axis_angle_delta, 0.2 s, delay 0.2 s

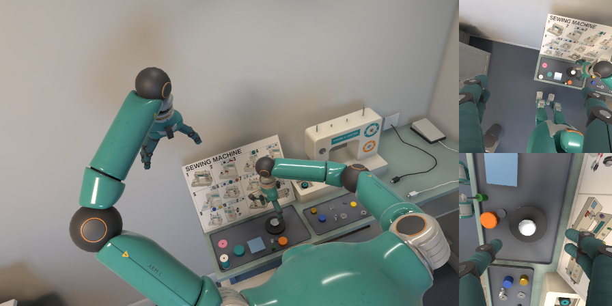R 510 -50 98, -1 -1 -100, 99 13 -1, 89, tips 0 -57 146, 12 50 147, -12 50 147. L 423 230 602, 27 6 -96, 14 -99 -3, 126, tips 0 75 145, 12 -74 147, -12 -74 147. Base. Camera -270 200 1136, 75 -13 -65, -31 -94 -17

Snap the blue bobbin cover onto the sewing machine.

right position: -3.8 9.2 -1.5; rotation: 0.05 -0.05 -1.00 5.7; gripper: 6.7; thumb: 0.0 1.4 0.0; index: 0.0 -1.0 0.0; middle: 0.0 -1.0 0.0
left position: 0.0 0.0 0.1
base: 0.0 0.0 0.0
